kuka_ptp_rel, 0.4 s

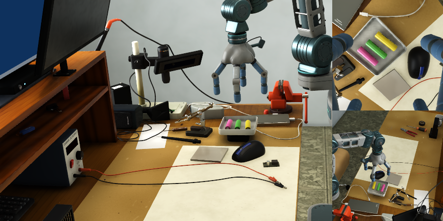R joints -8 -36 1 110 -1 69 -46, 454 247 183, -1 0 -100, 0 100 0, 134, tips 0 -77 157, 75 0 158, 0 75 158, -76 0 158. Torso joints 492. Camera 214 1954 760, 26 -90 -34, -96 -24 -10

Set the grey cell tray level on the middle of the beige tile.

PTP_REL {A1 3.36, A2 0.05, A3 6.01, A4 7.81, A5 0.08, A6 -13.83, A7 -3.48}
GRIP(137.5)
